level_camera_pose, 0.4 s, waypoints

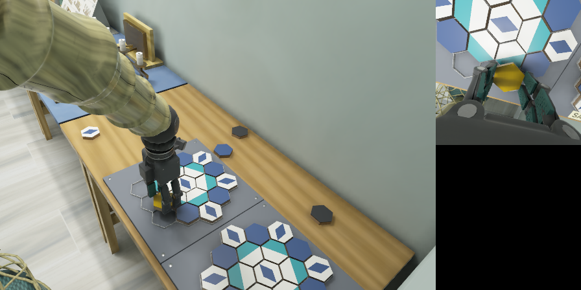R -101 622 535, 0 100 1, 64 1 -76, 55. Base. Camera 1488, 4 64 77, 100 -6 0
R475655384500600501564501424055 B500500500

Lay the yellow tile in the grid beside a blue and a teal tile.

R475657378500600500562500422053
